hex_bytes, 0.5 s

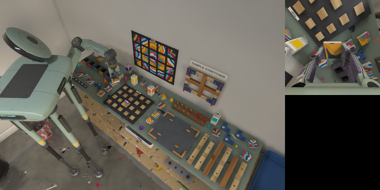R -266 1034 1043, 0 100 1, -95 1 -30, 49. Base. Camera 1162, -3 77 64, 100 4 0

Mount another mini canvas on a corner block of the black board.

C3ABCC87C807803379A7A800800800
